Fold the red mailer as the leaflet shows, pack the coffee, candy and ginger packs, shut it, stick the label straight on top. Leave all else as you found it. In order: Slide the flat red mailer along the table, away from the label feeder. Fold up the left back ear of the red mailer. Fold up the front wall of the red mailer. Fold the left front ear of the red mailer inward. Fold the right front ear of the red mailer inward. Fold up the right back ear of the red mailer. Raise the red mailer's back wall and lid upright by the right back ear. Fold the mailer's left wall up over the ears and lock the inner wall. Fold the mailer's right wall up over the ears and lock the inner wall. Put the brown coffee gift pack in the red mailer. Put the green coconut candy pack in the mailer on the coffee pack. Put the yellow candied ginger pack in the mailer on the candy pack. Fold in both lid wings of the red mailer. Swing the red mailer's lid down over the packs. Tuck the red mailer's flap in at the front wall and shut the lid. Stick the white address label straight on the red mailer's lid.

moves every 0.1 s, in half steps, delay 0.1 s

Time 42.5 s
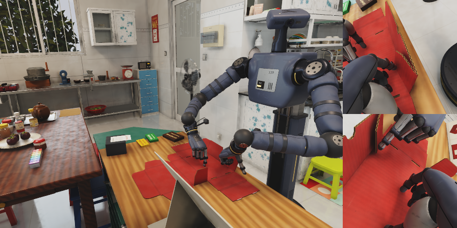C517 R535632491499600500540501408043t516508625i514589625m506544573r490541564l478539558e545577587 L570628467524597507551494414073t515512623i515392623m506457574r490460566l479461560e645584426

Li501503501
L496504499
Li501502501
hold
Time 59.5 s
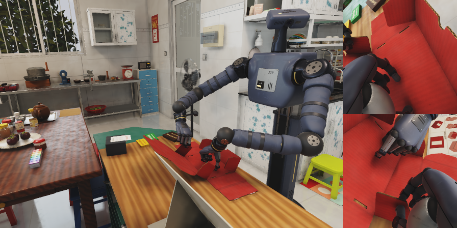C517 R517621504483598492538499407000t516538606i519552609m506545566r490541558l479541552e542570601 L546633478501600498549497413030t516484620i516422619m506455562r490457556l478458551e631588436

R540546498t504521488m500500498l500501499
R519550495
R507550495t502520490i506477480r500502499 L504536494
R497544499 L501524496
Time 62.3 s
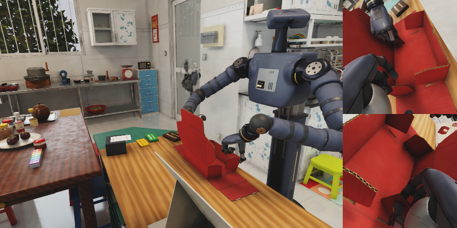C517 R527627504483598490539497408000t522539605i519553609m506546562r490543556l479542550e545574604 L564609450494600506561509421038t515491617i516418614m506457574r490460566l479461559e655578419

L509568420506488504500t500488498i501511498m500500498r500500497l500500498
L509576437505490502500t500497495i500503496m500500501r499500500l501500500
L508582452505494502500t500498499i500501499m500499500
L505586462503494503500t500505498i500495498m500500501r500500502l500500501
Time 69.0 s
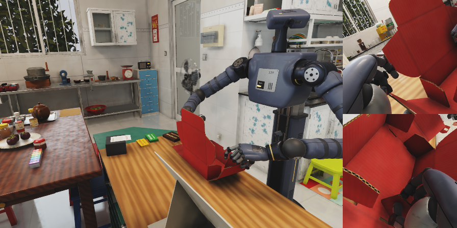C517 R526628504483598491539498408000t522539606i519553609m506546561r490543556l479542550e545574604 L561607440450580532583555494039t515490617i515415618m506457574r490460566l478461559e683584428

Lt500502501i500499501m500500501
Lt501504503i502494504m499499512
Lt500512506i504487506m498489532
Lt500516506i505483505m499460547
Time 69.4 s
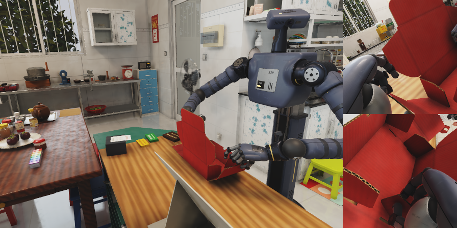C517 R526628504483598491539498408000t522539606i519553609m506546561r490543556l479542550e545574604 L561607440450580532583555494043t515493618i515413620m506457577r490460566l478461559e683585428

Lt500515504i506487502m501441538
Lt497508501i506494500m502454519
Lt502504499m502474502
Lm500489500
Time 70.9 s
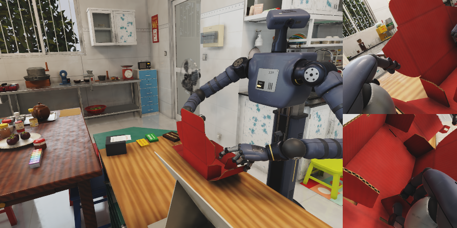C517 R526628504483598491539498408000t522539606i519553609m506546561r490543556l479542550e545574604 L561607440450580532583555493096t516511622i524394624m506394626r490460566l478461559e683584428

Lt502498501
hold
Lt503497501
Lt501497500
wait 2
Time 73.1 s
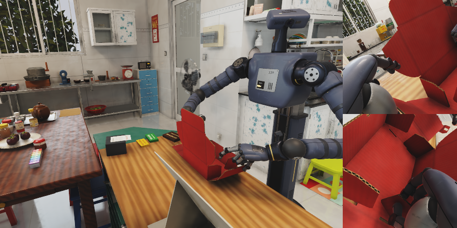C517 R526628504483598491539498408000t522539606i519553609m506546561r490543556l479542550e545574604 L561607440450580532583555493096t516507623i524394624m506394626r490460566l478461559e683584428

L486482514496506501500t500495502i500505501m500505499
L483478519495508504500m500505500
L485480516495508504500t499494502i500505500
L483484512496508501500t500498501i500503500m500504500
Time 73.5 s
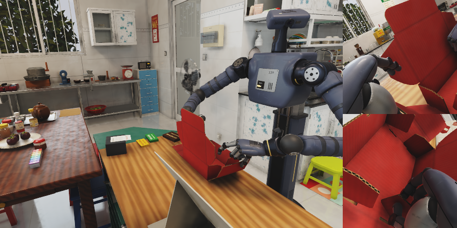C517 R526628504483598491539498408000t522539606i519553609m506546561r490543556l479542550e545574604 L560603443449580532582556488091t515505624i524399625m506399625r490460566l478461559e681584427

L481488507496506501500i500504500m500504500
L477492502499504503500t501501500i500503500m500505500
L474496499501500502500t501493501i500504501m500502500r500500499
L468498495503498501500t501480501i500509501m500507500r500500497l501499498
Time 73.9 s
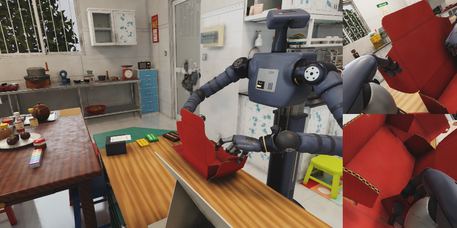C517 R526628504483598491539498408000t522539606i519553609m506546561r490543556l479542550e545574604 L556600445449580532580558484086t515505625i523404625m506404625r490460566l478461559e678584426

L464500494505498502500t501474501i500510501m500509500
L463498499505498502500t502468499i499514501m500513500r500500497l501500497
L465496502506494504500t502469496i499514500m500513499r500500497l500500498
L473494514510484509500t502481497i499508500m500507499r500500497l500500498
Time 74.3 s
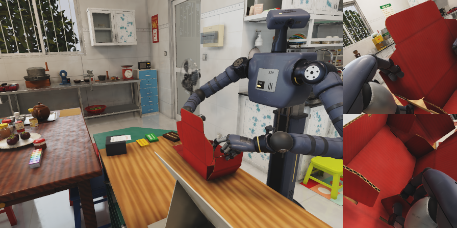C517 R526628504483598491538498408000t523539606i519553609m506546561r490543556l478542550e545574604 L550598444447578534579560487045t515477626i523417627m506415625r490460563l479460557e672587427

L484494527513476512500t501487495i500516496m500513497l500500498
L492498541512474504500t500502499i500507498m500506499r499500500l501500500e512544557
L494502549509476495500t499519502i501495500m500497501r500500502l500500502
L498508552505476483500t499530503i501482501m500487502r500500504l500501504
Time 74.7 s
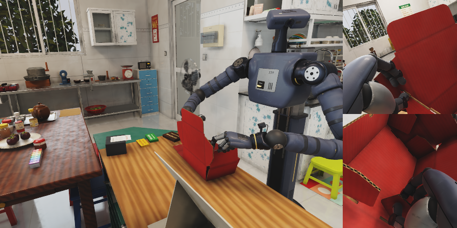C517 R526628504483598491538498408000t523539606i519553609m506546561r490543556l478542550e545574604 L547597451438572530577564504018t515463622i523432624m506427623r490460561l479460555e672593435

L503514554502476476500t500529502i501484501m500487502r500500504l500501504
L507522542496486472500t501523500r500500502l500500502
L507530530491504469500t502515499i500497500r500500502l500500501
L505536519490516467500t503510499r500500501
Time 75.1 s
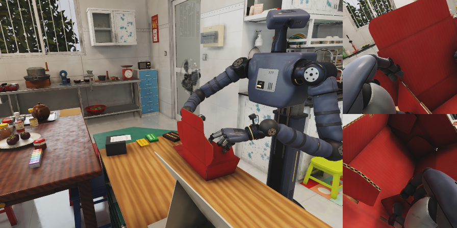C517 R526628504483598491538498408000t522539606i519553609m506546561r490543556l478542550e545574604 L550600461448582523585550514065t512494624i524414626m506413626r490460565l479461559e669604453

L504542518490520465500t505506499
L503534514493514475500
L499522504498506488500t504497501m500502500
Lt503484501i498511500m500507499r500499498l501499498
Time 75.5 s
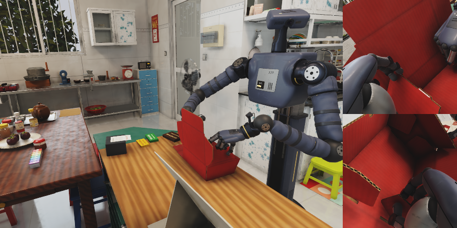C517 R526628504483598491538498408000t522539606i519553609m506546561r490543556l478542550e545574604 L552605465467592522594534501074t513499623i525407625m506413626r490460566l478461559e663601447

Lt503473500i498517500m500512498r500500497
Lt503470498i498518500m500512498l501500497
Lm500506499r500500497l500500497
Lt501494499i500503500m500499500l500500498
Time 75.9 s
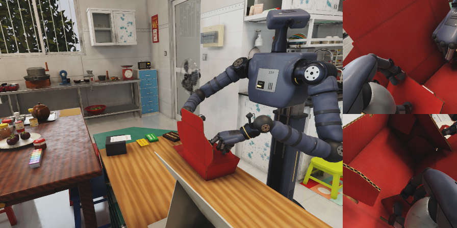C517 R526628504483598491538498408000t523539606i519553609m506546561r490543556l478542550e545574604 L552606465468592522594533501034t515473623i523422625m506425624r490460563l479461557e663601447

L497506499499500498500t500505501i500499500m500495501
L501506497499498496500t499510502i501500500m500498501r500500502l500500502
L503506497498496494500t499520501i501493500m500492501r500500504l500501503
L503506497498496494500t499511501i500501500m500498501
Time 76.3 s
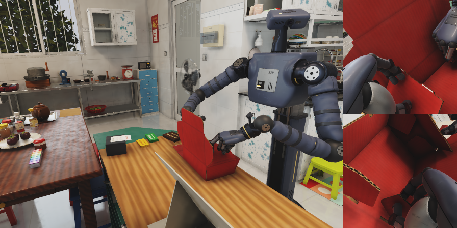C517 R526628504483598491538498408000t522539606i519553609m506546561r490543556l478542550e545574604 L553607465469593521595532502039t515476624i523422625m506422625r490460563l479460556e663601447

L503504497498498494500t500513500i500493500m500493500l500500502
L503504497498498494500t500503500i500498500m500500501
L503504497498496494500t500510500i500488500m500492500
L503506497497496492500t500504500i500494500m500499500
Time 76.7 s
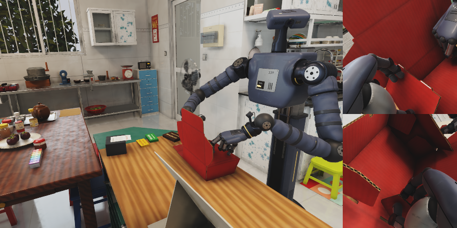C517 R526628504483598491538498408000t523539606i519553609m506546561r490543556l478542550e545574604 L555607464471594519596528504058t515489624i524416625m506417626r490460566l479461559e664601447

L503506497t500509500i500487499m500491500
L503506497498498494500t500504500i500493499m500497500
L506506498500496494500t500510500i500486498m500489500
L506504500500496494500i500491499m500497499
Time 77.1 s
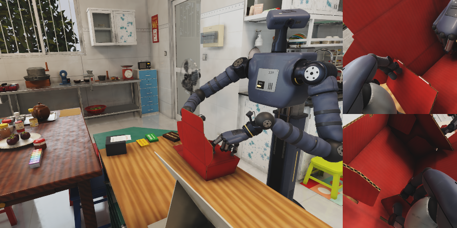C517 R526628504483598491538498408000t523539606i519553609m506546561r490543556l478542550e545574604 L557607464475595517597525505075t515497624i524404625m506410626r490460566l478461559e664601447

L509506501498496494500t500509500i500488498m500490500
L510508503498496494500t500503500m500496500
L523510515496490501500t500507499i500494498m500490500
L536514527491480512500t500503500i501499500m500496500
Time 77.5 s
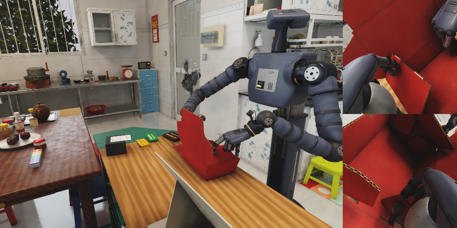C517 R526628504483598491538498408000t523539606i519553609m506546561r490543556l478542550e545574604 L560608465476596515597522509096t515506625i523390623m506401626r490460566l478461559e665602448

L536518534490476521500t501505499i501501500m500494500
L524520530490478525500t501501500i501506502m500499500
L511522519489482528500t500502500m500497500
L503524509487486528500i501507503
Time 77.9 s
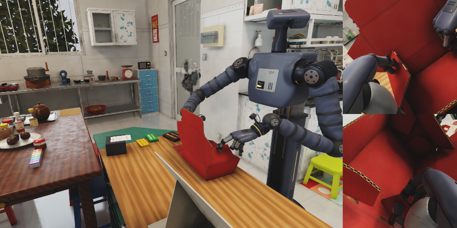C517 R526628504483598491538498408000t522539606i519553609m506546561r490543556l478542550e545574604 L567611471460591503589539523096t515511623i523390622m507395626r490460566l479461559e680605464

L490522502490494519500i501509504
L476514494494500507500i501510503
L459508487497502499500i501510503
L449508482499502496500
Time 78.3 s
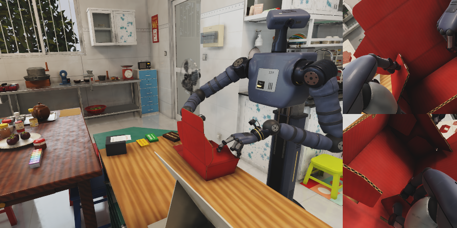C517 R526628504483598491538498408000t522539606i519553609m506546561r490543556l478542550e545574604 L564613470449586496583550523096t515513622i524398625m507393626r490460566l478461559e686605474

L459508487i500504501
L480506492499502498500t500498501
L492504496
Lt501497501i500501500
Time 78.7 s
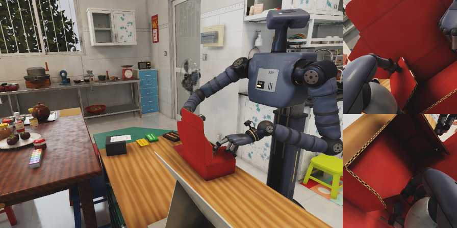C517 R526628504483598491538498408000t522539606i519553609m506546561r490543556l478542550e545574604 L559613469450587496584549522096t515514622i524402626m507393626r490460566l478461559e679607471

hold
hold
R499526504505506496500 L489510500502504487500t500496501i500502501
R503520508504512494500 L484516502501508474500
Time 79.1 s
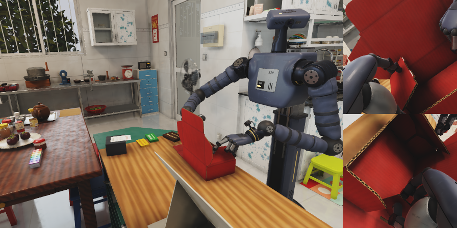C517 R526628504483598491538498407000t522539606i519553609m506546561r490543556l478542550e545574604 L559613469451587496585549522096t516513622i524402626m507393626r490460566l478461559e679607471

R505518507502510495500 L480518503502512465500
L482518504501512463500t500498500i500501500m500501500
L486518503502508465500t500499500i500499500
L490520502504504464500t499500500m500502500
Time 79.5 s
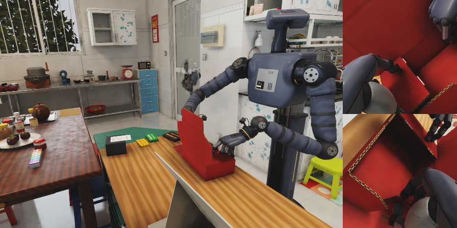C517 R526628505483598493533499405000t522538606i519552609m506546561r490543556l478542550e545574605 L556617469472596500595527515096t515513622i523404627m507394626r490460566l478461559e668607463

L491522499505500462500t499501500
R504518501 L492524496507496461500t499500500i500498499m500503500
L493524494507494461500i500495499m500504500
L495524493506492464500e440488488
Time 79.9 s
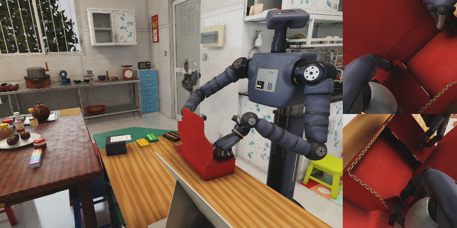C517 R526628505484598493532499405000t522538606i519552609m506546561r490543556l478542550e545574605 L556620469497600504599502517096t514516621i523403627m507394625r490460566l479461559e654606460

L498518494503494473500t500497501i501494498m499504501e460488485
Lm498504501
hold
Li500496499m498504501
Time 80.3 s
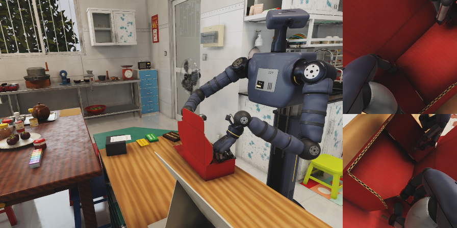C517 R526628505484598493532499405000t522538606i519552609m506546561r490543556l478542550e545573605 L556622469512599506597488520096t514517620i524401626m507395625r490460566l479461559e646604458

L501508496501500497500t500498500i500494498m498502501
R505524502 L511506496501512497500i500494498m498501501
R505528502 L523504494499526498500t500498501
R505530502 L526504489500532500500m499501501
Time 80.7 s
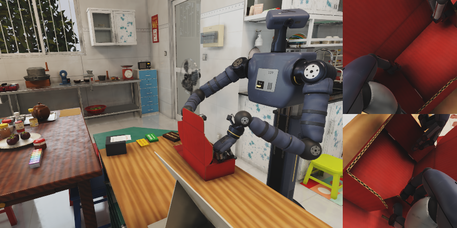C517 R526628505484598493532498405000t522538606i519552609m506546561r490543556l478542550e545574605 L558622469513599505598487513096t515517619i524397625m506394625r490460566l479461559e646604457

L522506484500534500500t499498501i500498499m499503501
L515506484499534498500
L508504486499530498500t499496502i500501500
L502504489499522498500t500490504m500503500
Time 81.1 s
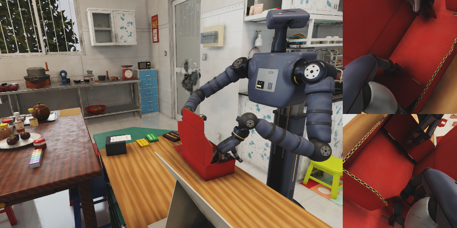C517 R526628505484598493532498405000t522538606i519552609m506546561r490543556l478542550e545574605 L562622467513599501599487489096t514515621i523399626m506393626r490460566l479461559e651602450

L499504492499514498500t501486505i500502500m500506500r500500498l500500499
L496504495499510498500t501487504r500500497l501500497
L492504496500508500500t500490503i501500500m500507501
L490504495500508500500t500491502i500499500m500506501r500499498
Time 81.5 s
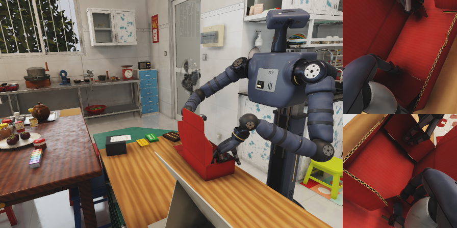C517 R526628505484598493532498405000t522538606i519552609m506546561r490543556l478542550e545574605 L562622465513599499597487478087t515502626i523405627m507396625r490460563l479461557e651600447

L487506494497508499500t500492501i500499500m499506501r500499498l500499499
L487506494497508499500t501492501m499505501l500499499
L487504494500508500500t501492500i500502500m499504500
L487504494500508500500t501492500i500503500m499504500l500500499
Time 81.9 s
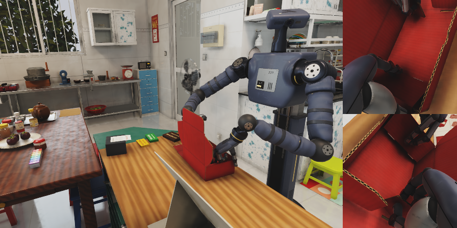C517 R526628505484598493532498405000t522538606i519552609m506546561r490543556l478542550e545574605 L560622465513599497595487472076t514494627i523405627m507402626r491459561l479460556e649599446

L487504494498508501500t501493500i500504500m499505500r499500499
L490504495498508501500t501492499i500504500m499506500
L492504495500508500500t501491499i500505500m499506500
L492504495503508501500t501491498i500505499m499507499r500500499l500500499
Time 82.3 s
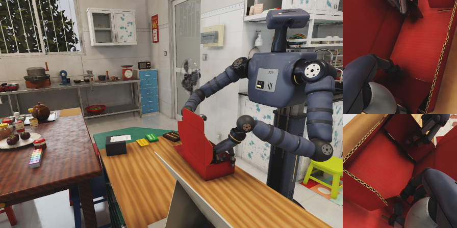C517 R526628505484598493532498405000t522538606i519552609m506546561r490543556l478542550e545574605 L558623464512599496593487466063t515486626i523410628m507406626r490459561l479460555e647599444

L492504496501510502500t501490498i500507499m499509499r500499499
L492504496501510502500t501490498i500506499m499509499
L492504496501510502500t502481495i500514498m499517498r500499499
L492504496503510501500t502479494i500515497m499519497l501499499
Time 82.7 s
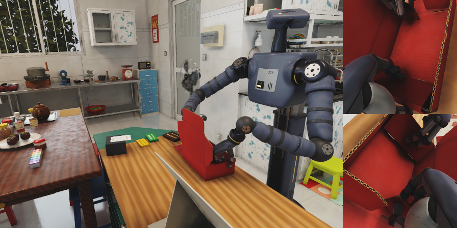C517 R526628505484598493532498405000t522538606i519552609m506546561r490543556l478542550e545574605 L557623463510599496590489458050t514480625i523418626m507411625r490458560l478460554e647598443

L493504498503510501500t503479494i500514497m499518497r500499498l500499498
L491504499501510504500t504484496m500512499r500499497
L489504500501510504500t503491498i500501500m500504500r500500498
L487504500503510501500t501497500i500498501m500499500r500501500
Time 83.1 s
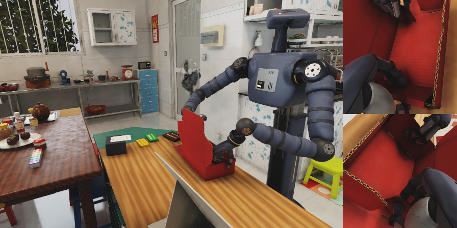C517 R526628505484598493532498405000t522538606i519552609m506546561r490543556l478542550e545574605 L556623463507600496587492451029t514474623i523434623m507426624r490457557l478459552e647597442

L487504500503510501500t499499500r500500502l501500501
L489504500501516504500t499499500m500497500r500500502
L493506498502526506500t500497500i500501500m499500500
L495506498502532506500m500501500
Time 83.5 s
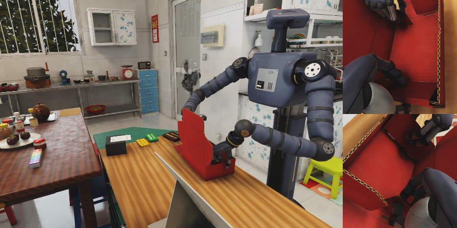C517 R526628505484598493532498405000t522538606i519552609m506546561r490543556l478542550e546574605 L555624463504600496581494441034t513477624i523432624m507423624r490458559l479459553e646596441

L495506498502532506500t502500500i501497501m500498501r500502507l500502507
L495506498502530506500t502496500i500499501m500501501r500502506l500502506
L495506498504530505500t502490498i500502500m500503500r500501503l500501503
L495506498504532505500t502482495i499508498m499508498r500500497l501499497
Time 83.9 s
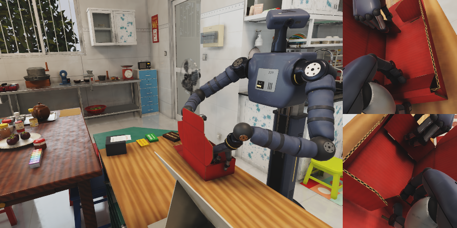C517 R526628505484598493532498405000t522538606i519552609m506546561r490543556l478542550e546574605 L554624462499600497565498424034t514476624i523430625m507423625r490460565l478461559e644594438

L495506498503532508500t502477493i499511497m499510498r500500497l501499497
L493506498503532508500i499511497r500500497l501499498
L492506501502532506500t500479494i499510498m500505499r500500497l500500498
L491506503501522504500t498483496i499507499
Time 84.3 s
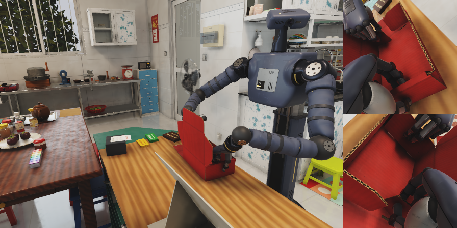C517 R526628505484598493532498405000t522538606i519552609m506546561r490543556l478542550e545574605 L554625461494600500545502411019t517469623i523436624m506433623r490460561l479460555e642592436

Lt496488497i500503500m500499501r500499497l500500498
Lt495493498i501500500m500496501r500499497l500499498
Lt495496499i501498500m500495502l500499498
Lt495498499i500498500m500495501r500499498
